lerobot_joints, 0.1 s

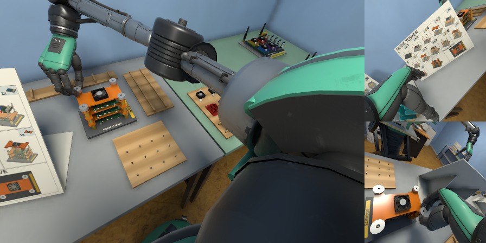R joints 85 17 -62 35 100 -105 -103, 584 -143 120, -1 1 -100, -55 83 2, 17, tips 15 31 124, 23 64 125, 6 62 125, -10 40 66, -21 39 59. L joints 59 116 -50 126 116 -48 -17, 383 373 213, 0 0 -100, -88 48 0, 96, tips 15 12 123, 21 -106 124, 4 -106 125, -13 -107 122, -28 -104 102. Torso joints 237. Base. Head -46 46. Camera 112 -56 482, 38 -50 -78, -71 -70 10
{"right_j1.pos": 85.2, "right_j2.pos": 16.9, "right_j3.pos": -62.1, "right_j4.pos": 34.9, "right_j5.pos": 100.4, "right_j6.pos": -104.7, "right_j7.pos": -103.3, "right_grip.pos": 18, "right_thumb_x.pos": 14.9, "right_thumb_y.pos": 30.7, "right_thumb_z.pos": 124.3, "right_index_x.pos": 23.5, "right_index_y.pos": 63.7, "right_index_z.pos": 125.3, "right_middle_x.pos": 6.3, "right_middle_y.pos": 62.5, "right_middle_z.pos": 125.1, "right_ring_x.pos": -9.8, "right_ring_y.pos": 40.0, "right_ring_z.pos": 65.5, "right_little_x.pos": -21.4, "right_little_y.pos": 38.8, "right_little_z.pos": 59.4, "left_j1.pos": 59.0, "left_j2.pos": 115.9, "left_j3.pos": -50.3, "left_j4.pos": 126.5, "left_j5.pos": 115.6, "left_j6.pos": -48.2, "left_j7.pos": -17.4, "left_grip.pos": 100, "left_thumb_x.pos": 15.1, "left_thumb_y.pos": 12.0, "left_thumb_z.pos": 123.1, "left_index_x.pos": 21.1, "left_index_y.pos": -105.7, "left_index_z.pos": 124.2, "left_middle_x.pos": 4.0, "left_middle_y.pos": -106.2, "left_middle_z.pos": 125.3, "left_ring_x.pos": -12.5, "left_ring_y.pos": -106.9, "left_ring_z.pos": 121.5, "left_little_x.pos": -28.1, "left_little_y.pos": -104.4, "left_little_z.pos": 102.2, "t1.pos": 237.0, "forward.pos": 0.0, "left.pos": 0.0, "turn_left.pos": 0.0, "pan.pos": -45.8, "tilt.pos": 46.1}

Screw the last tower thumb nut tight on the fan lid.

{"right_j1.pos": 79.3, "right_j2.pos": 28.2, "right_j3.pos": -60.0, "right_j4.pos": 54.7, "right_j5.pos": 102.4, "right_j6.pos": -91.6, "right_j7.pos": -80.2, "right_grip.pos": 12, "right_thumb_x.pos": 15.5, "right_thumb_y.pos": 36.6, "right_thumb_z.pos": 122.7, "right_index_x.pos": 23.5, "right_index_y.pos": 61.9, "right_index_z.pos": 124.8, "right_middle_x.pos": 6.3, "right_middle_y.pos": 60.6, "right_middle_z.pos": 124.2, "right_ring_x.pos": -9.8, "right_ring_y.pos": 40.1, "right_ring_z.pos": 64.1, "right_little_x.pos": -20.9, "right_little_y.pos": 38.9, "right_little_z.pos": 58.5, "left_j1.pos": 58.8, "left_j2.pos": 115.8, "left_j3.pos": -50.4, "left_j4.pos": 126.4, "left_j5.pos": 115.4, "left_j6.pos": -48.0, "left_j7.pos": -17.4, "left_grip.pos": 100, "left_thumb_x.pos": 15.1, "left_thumb_y.pos": 12.0, "left_thumb_z.pos": 123.1, "left_index_x.pos": 21.1, "left_index_y.pos": -105.7, "left_index_z.pos": 124.2, "left_middle_x.pos": 4.0, "left_middle_y.pos": -106.2, "left_middle_z.pos": 125.3, "left_ring_x.pos": -12.5, "left_ring_y.pos": -106.9, "left_ring_z.pos": 121.5, "left_little_x.pos": -28.1, "left_little_y.pos": -104.4, "left_little_z.pos": 102.2, "t1.pos": 238.3, "forward.pos": 0.0, "left.pos": 0.0, "turn_left.pos": 0.0, "pan.pos": -45.8, "tilt.pos": 46.1}
